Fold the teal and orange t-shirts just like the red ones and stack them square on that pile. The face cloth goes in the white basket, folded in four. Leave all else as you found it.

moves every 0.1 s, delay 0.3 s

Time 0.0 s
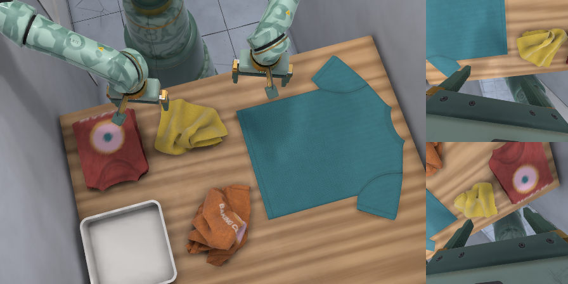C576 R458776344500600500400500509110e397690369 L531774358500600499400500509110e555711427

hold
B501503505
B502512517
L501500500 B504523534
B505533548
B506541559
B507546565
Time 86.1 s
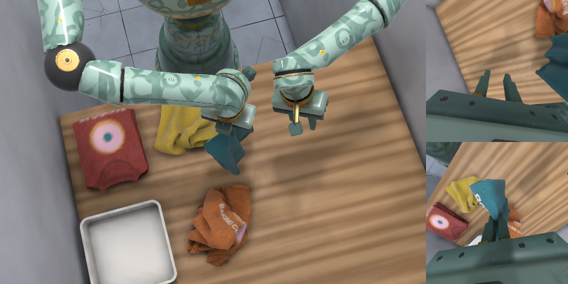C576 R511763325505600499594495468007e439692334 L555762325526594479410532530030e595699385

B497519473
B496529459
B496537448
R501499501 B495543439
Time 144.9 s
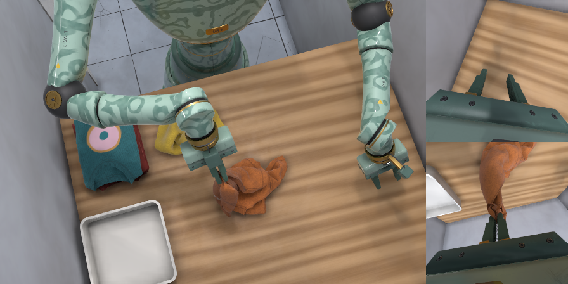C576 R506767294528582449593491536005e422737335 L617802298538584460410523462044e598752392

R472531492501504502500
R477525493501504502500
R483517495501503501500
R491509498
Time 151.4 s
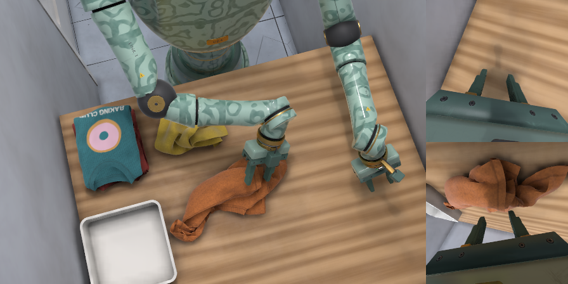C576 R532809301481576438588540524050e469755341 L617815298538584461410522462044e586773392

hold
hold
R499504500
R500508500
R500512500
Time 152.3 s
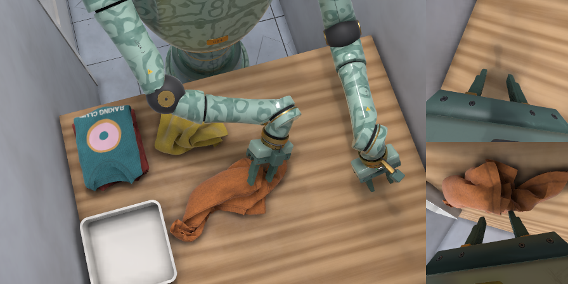C576 R533812301479573435587545522050e474755343 L617815298538584461410522462044e586773392

R499504500500500500491
R499503500500500500490
R499501500500500500493
R498500500
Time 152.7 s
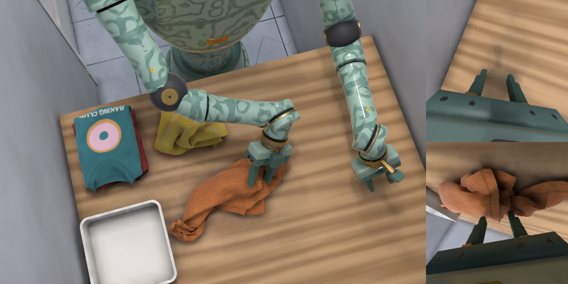C576 R533817301478573435586546522038e476756345 L617815298538584461410522462044e586773392

R498499500500500499492
R498500500
hold
hold
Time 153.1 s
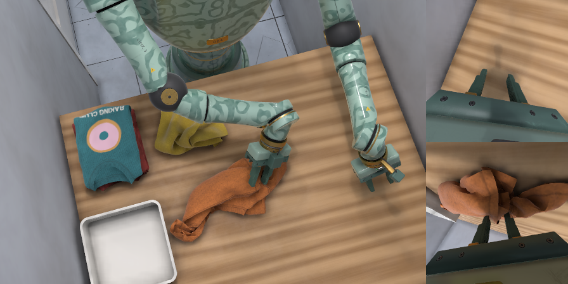C576 R532817301478573435586546522023e476756345 L617815298538584461410522462044e586773392

R499499500500500500492
hold
hold
hold
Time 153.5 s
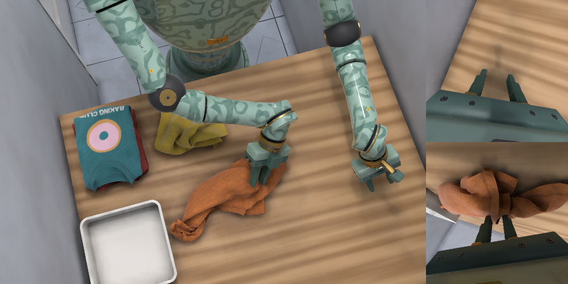C576 R532817301479573435586545522015e475756345 L617815298538584461410522462044e586773392

R499499500500500500494
hold
hold
hold
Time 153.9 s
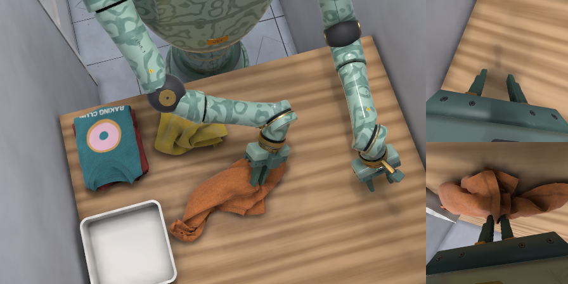C576 R532817301479573435586545522015e474756345 L617815298538584461410522462044e586773392

R499500500500500500495
hold
hold
hold
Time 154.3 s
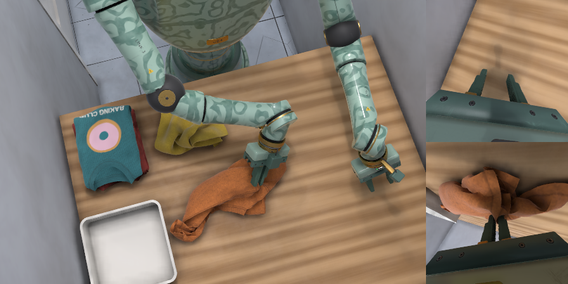C576 R532817301479573435586545522004e474756345 L617815298538584461410522462044e586773392

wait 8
R500491501501501498500
R500483501502502496500
R499475501503504493500
R499469502504506490500
R497466503504508489500e484494488
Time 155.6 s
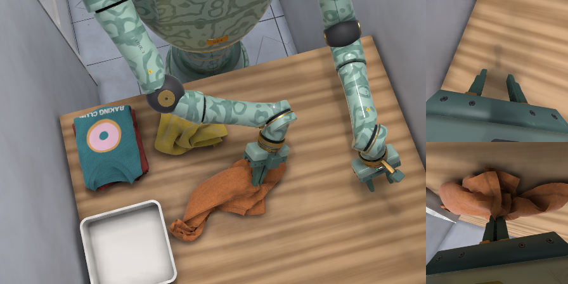C576 R532816301479574436587544522004e473756344 L617815298538584461410522462044e586773392

R494467503505509489500
R490467504505511488500
R485466504506512488500
R480467505506512489500
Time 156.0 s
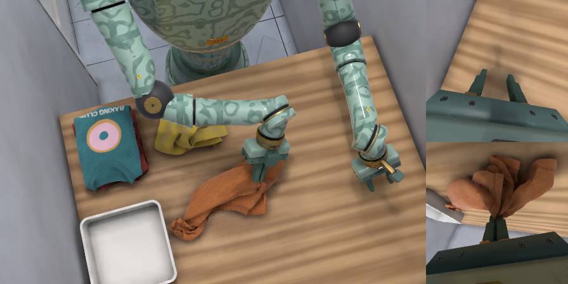C576 R531804302485579441593531517004e467755340 L617815298538584461410522462044e586773392

R477468505506512489500
R475473506505512488500
R474478507506513488500e471493489
R474485508507514489500e469485486
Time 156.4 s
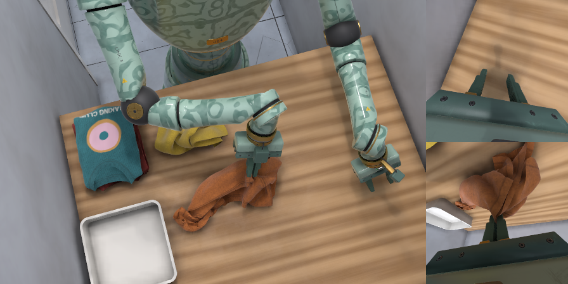C576 R527792303490585448599516506004e459755336 L617815298538584461410522462044e586773392

R474489508508514490500e468480485
R474493510509515491500e467481487
R473495512509515491500e468486492
R473496513509515491500
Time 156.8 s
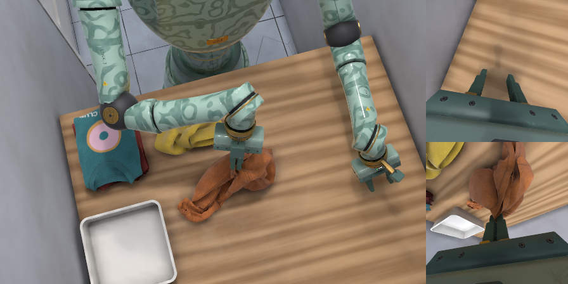C576 R515781306498590457599497487004e447752333 L617815298538584460410522462044e586773392

R472496514509515491500
R476499512508513493500
R483500509506509495500
R491500505504505497500
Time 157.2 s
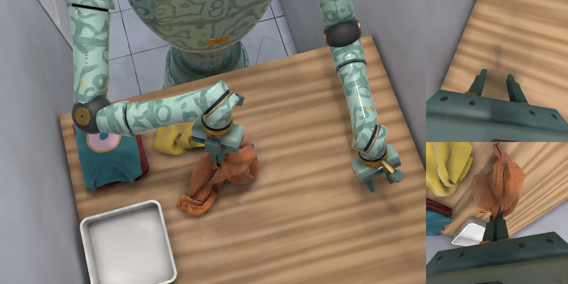C576 R504779311503594467593486466004e433747330 L617815298538584461410522462044e586773392

hold
hold
hold
hold
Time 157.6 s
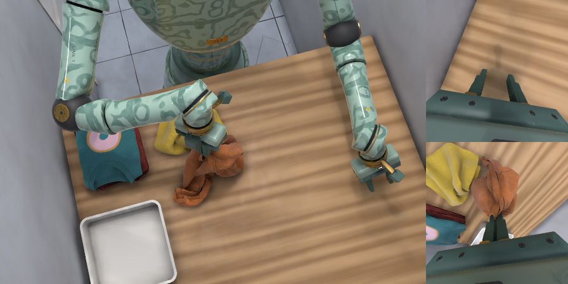C576 R497778314506596474586482453004e424746331 L617815298538584461410522462044e586773392

hold
hold
hold
hold
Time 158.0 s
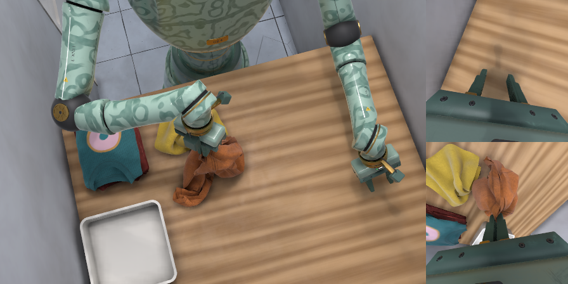C576 R497778314506597475586482452004e424746331 L617815298538584461410522462044e586773392

hold
R502494499499500499500 L494495507498501501505
R505488496498500498500 L488490513495502502514
R509481493496499498500 L481486520492502504500
R513477490495499497500 L476482525490503505508
R516476488495499496500e513493495 L474482526489503506500
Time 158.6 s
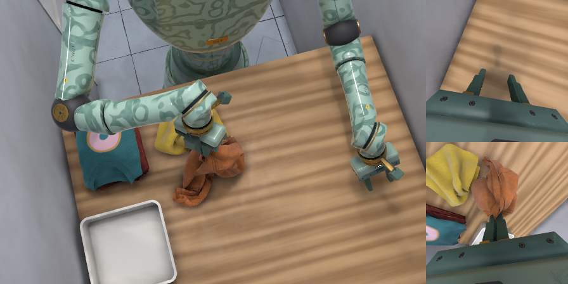C576 R497777314507596474586481453004e424746331 L615814300537583459410521462058e586774393

R518475488495499496500e515493495 L474484524489503506506
R520476486494498496500e517494496 L474486521490504505500
R522477485493498495500e518496497 L475488519491504505500
R524478485493498494500e520499498 L475490518492505504500
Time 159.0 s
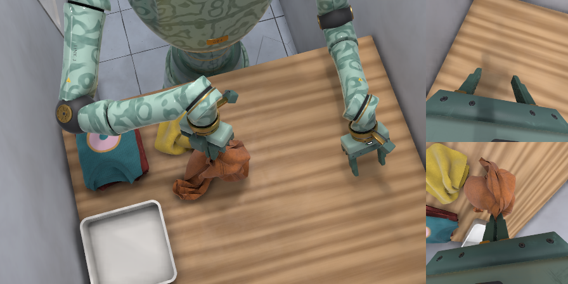C576 R502769310511595469586475455004e427742328 L607807308530580447408510463066e584781408

R527477484492498494500e522499498 L475491517493505504504
R530477483492498494500e526499499 L475491516493505503500
R532478482492498494500e527500501 L476492514493505503503
R535480482492498494500 L476493513493505503500
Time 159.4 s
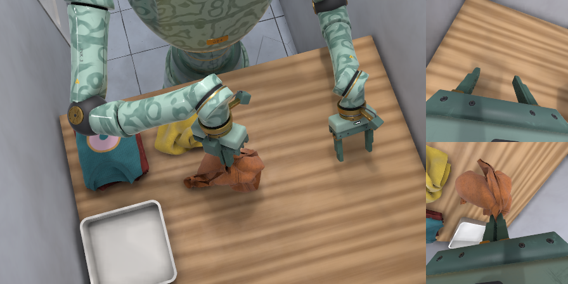C576 R511760304517591462585467460004e435740326 L597802317521574436405499468072e583785421

R535480482492498494500 L477494511493505503500
R530484485493498495500 L481497508494504503500
R523488488495499496500 L487498505496503502500
R513494494497499498500 L493499503
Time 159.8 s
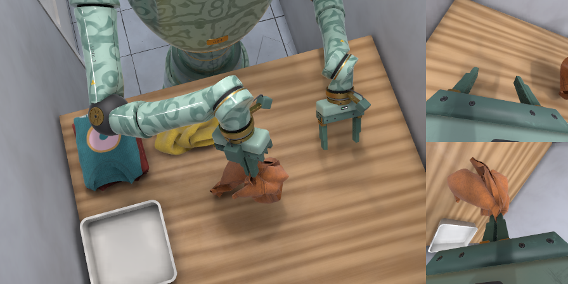C576 R524751296525585453583456466004e446739326 L587799323513568428403492475079e581786431

hold
R500499500 L499500500
hold
L500499500
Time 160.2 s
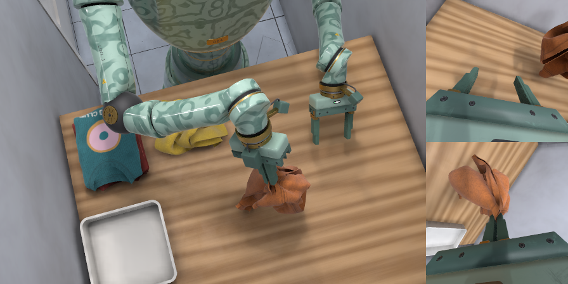C576 R534746291530580448582451471004e454737327 L581798326508564423403488480079e580786437

hold
hold
hold
hold
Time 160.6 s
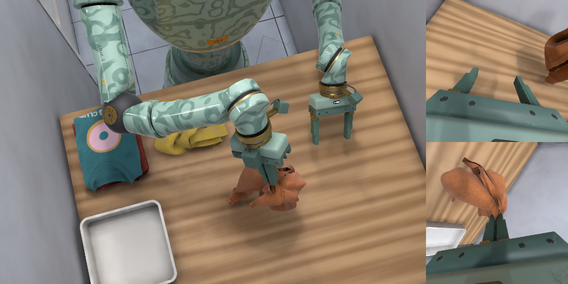C576 R534746291530580448582450471004e454737327 L581798325508564423403488480079e580787437

hold
hold
hold
hold
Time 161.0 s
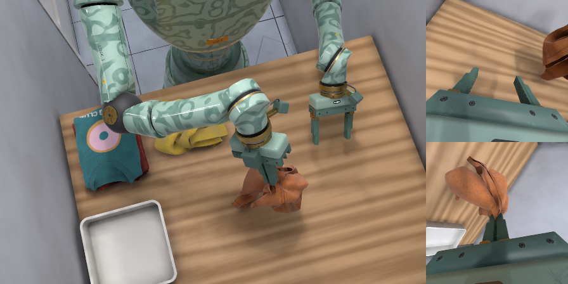C576 R534746291530580448582450471004e454737327 L581798325508564423403488480079e580787437

hold
hold
hold
hold
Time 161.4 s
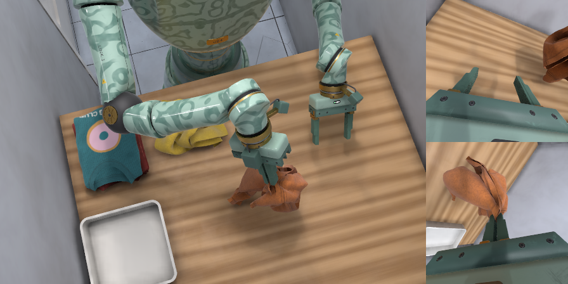C576 R534746291530580448582450471004e454737327 L581798325508564423403488480079e580787437

hold
hold
hold
hold
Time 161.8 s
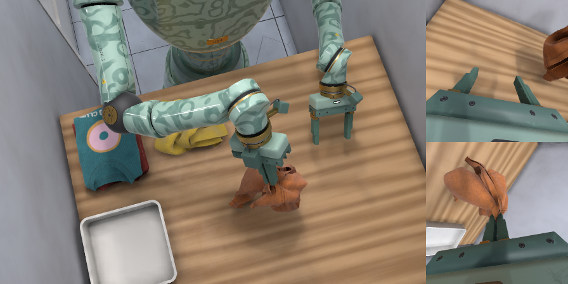C576 R534746291530580448582450471004e454737327 L581798325508564423403488480079e580787437

hold
hold
hold
hold
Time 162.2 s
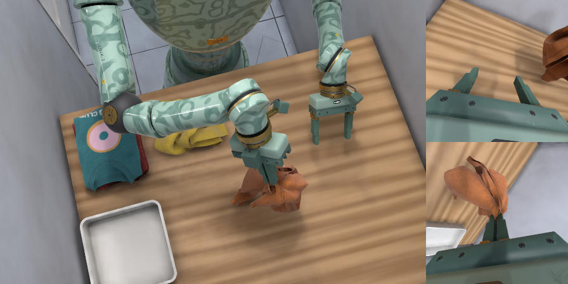C576 R534746291530580448582450471004e454737327 L581798325508564423403488480079e580787437

hold
hold
hold
hold
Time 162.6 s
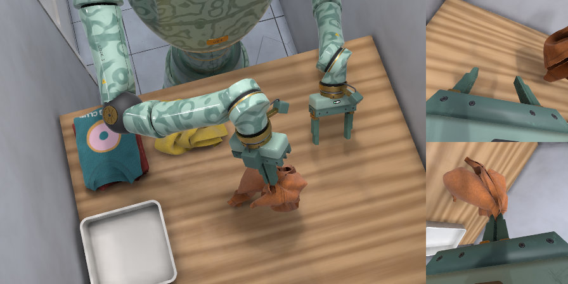C576 R534746291530580448582450471004e454737327 L581798325508564423403488480079e580787437

hold
hold
hold
hold
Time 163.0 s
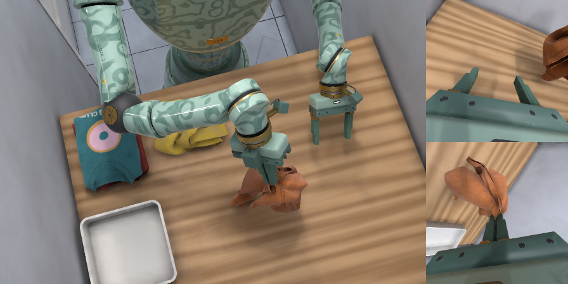C576 R534746291530580448582450471004e454737327 L581798325508564423403488480079e580787437

hold
hold
hold
hold
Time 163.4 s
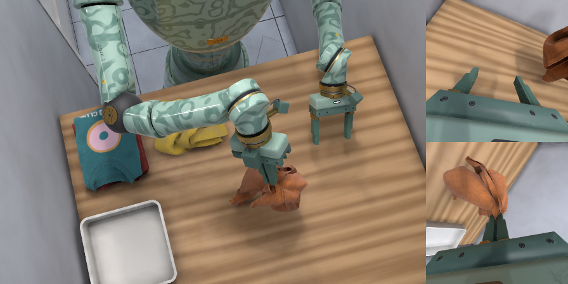C576 R534746291530580448582450471004e454737327 L581798325508564423403488480079e580787437

hold
hold
hold
hold
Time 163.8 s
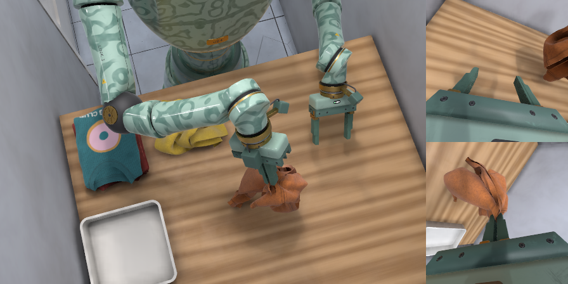C576 R534746291530580448582450471004e454737327 L581798325508564423403488480079e580787437

hold
hold
hold
hold
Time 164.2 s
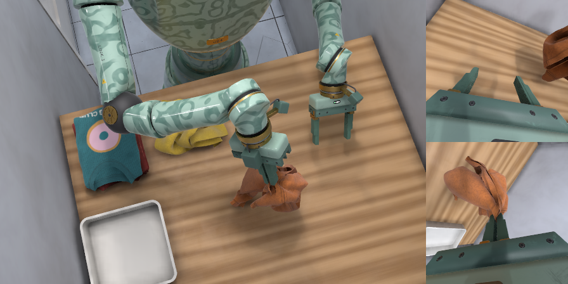C576 R534746291530580448582450471004e454737327 L581798325508564423403488480079e580787437

hold
hold
hold
hold
hold
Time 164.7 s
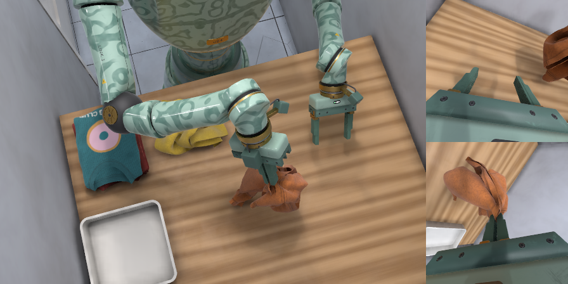C576 R534746291530580448582450471004e454737327 L581798325508564423403488480079e580787437

hold
L492497500497499498497
L482495499493498495488
L471491496489497492500
L464489493487497490492
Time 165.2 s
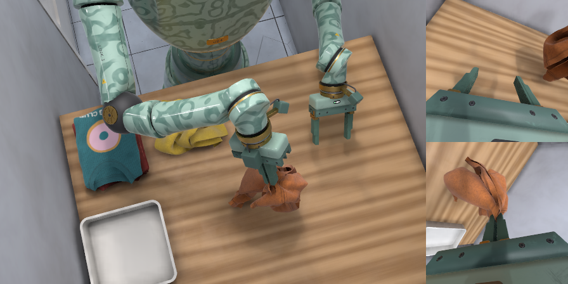C576 R534746291530580448582450471004e454737327 L581798325508563423403488480079e580787437

L461488490486496490500
L462489488485496490491
L462490483484497492500
L465491479484499494496e471500493
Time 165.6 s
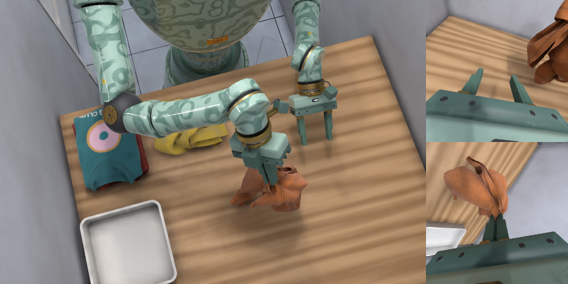C576 R534746291530580448582450471004e454737327 L569795324518549415403496477059e568789439

L472493479486500496500e480499490
L480495483490501497500e490500490
L489497491494501498500e497500493
L497499497
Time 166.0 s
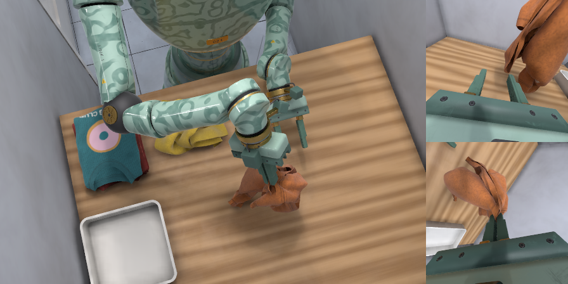C576 R534746291530580448582450471004e454737326 L553791316525528407403500474046e552790438

R500499501
hold
hold
hold
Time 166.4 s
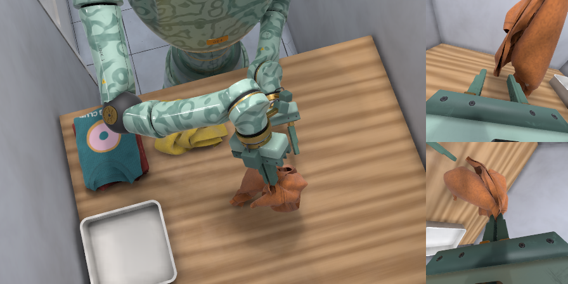C576 R534746291530580448582450471004e454737327 L549790313524520405403500475046e549789436

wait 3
L501501493
L503502486
L504502482501500500500
L504502483
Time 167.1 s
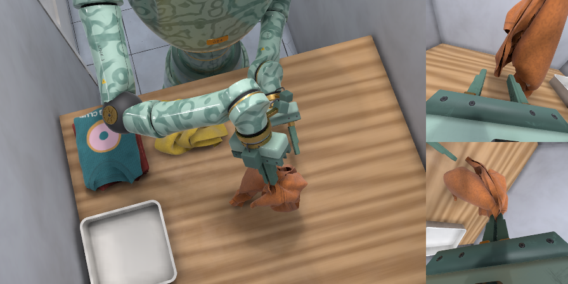C576 R534746291530580448582450471004e454737327 L550790313524520405403500475046e549789436

L504502482
L503502484
L502501490
hold
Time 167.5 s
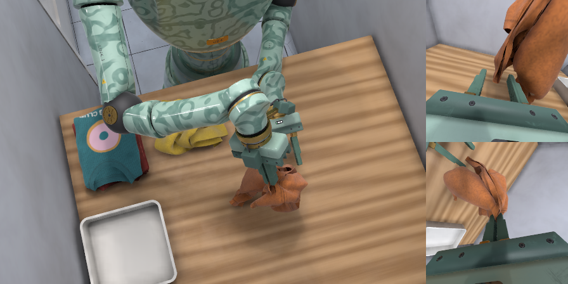C576 R534746291530580448582450471004e454737327 L551791306524521405403500475046e550790429

hold
hold
hold
L500500500500499500460
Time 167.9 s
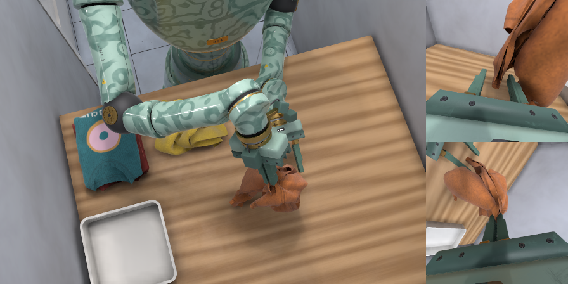C576 R534746291530580448582450471004e454737327 L552792301524521405403500475046e550789425

L500500500500499500460
L499499500500500500462
hold
hold
hold
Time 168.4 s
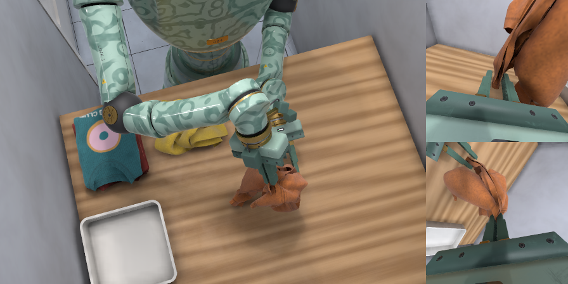C576 R534746291530580448582450471004e454737327 L552792301525521406403500474007e549789425

hold
hold
hold
hold
hold
L500500501
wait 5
R500498501 L500498500
R500494501e498493500 L500494500e502496499
R500488501499500499500e495483499 L500488500e502489500
R500482501e494474500 L500482501e501482500
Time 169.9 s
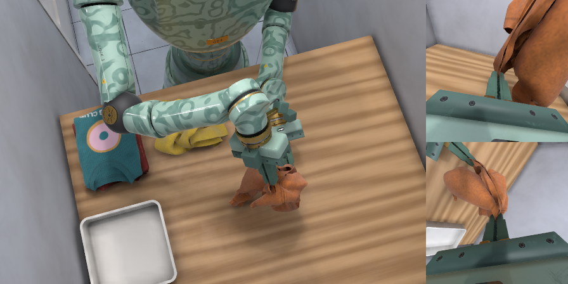C576 R534746291530580448582450471004e454737327 L552792302525521405403500475003e550789425

R499477502e495469500 L500478501e500479500
R499473501e496466500 L500473501e500478499
R500473500e497467501 L500473500e500478499
R500474500e498469501 L499474500e500478499
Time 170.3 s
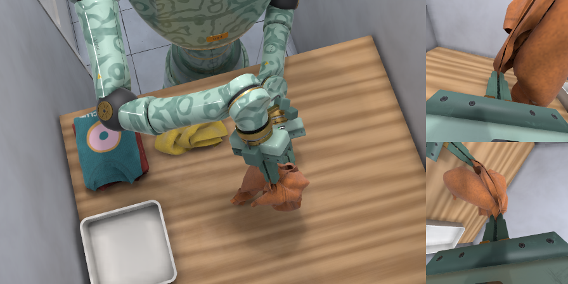C576 R534740291530579447582450472004e453731326 L552786302525521405403500475003e550786425

R500478501e498474502 L499479500e501478500
R499478501e498474502 L500479501e503478500
R500478500e498474502 L500479501e505478500
R500478500e498474502 L500478500e504478499
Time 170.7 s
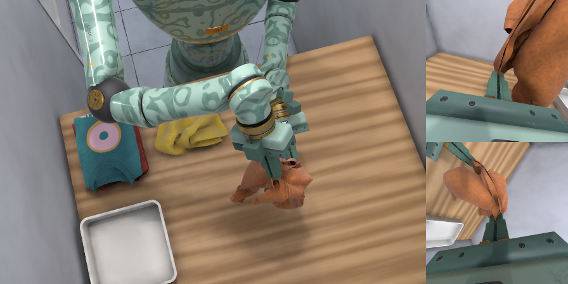C576 R534731291530579447582450472004e452717327 L552776301525521405403500475003e550776424

R500478500e499474502 L500478500e502478499
R500479501e498476502 L500480501e500478500
R500479501e499475502 L500480501e500478501
R499478500e498475502 L500478500e500478500
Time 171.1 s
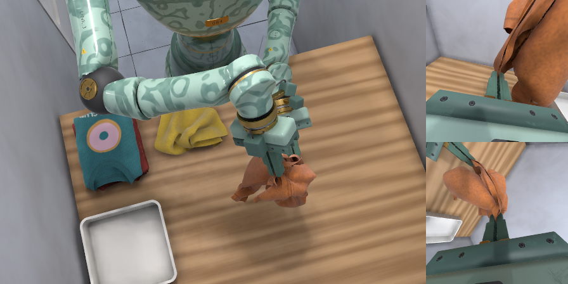C576 R534722291530579447582450472004e451707328 L552767301525521405403500475003e551767424

R500478500e498475501 L500478500e500478500
R500480500e499476501 L500480500e500478500
R500479500e499475501 L500479501e500478501
R500477500e498474501 L500478501e500477500
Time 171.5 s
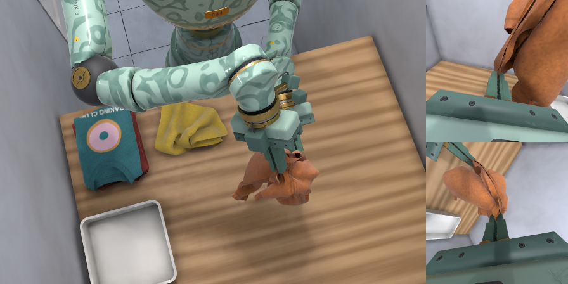C576 R534712291530579447582450472004e450696328 L552757301525521405403500475003e552758424

R499480501e498475501 L500481501e500478501
R499486501e497480501 L500487500e500480501
R500493500e498487500 L500493500e500488500
hold
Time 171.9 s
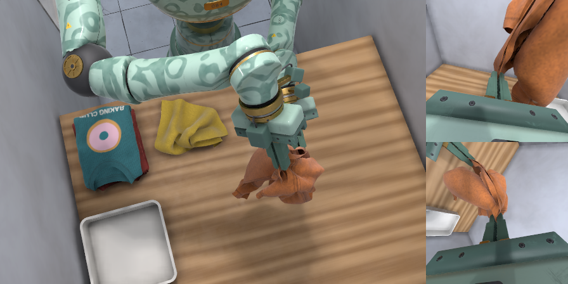C576 R534703291530579447582450472004e450686329 L552749302525521405403500475003e551749424

hold
hold
hold
hold
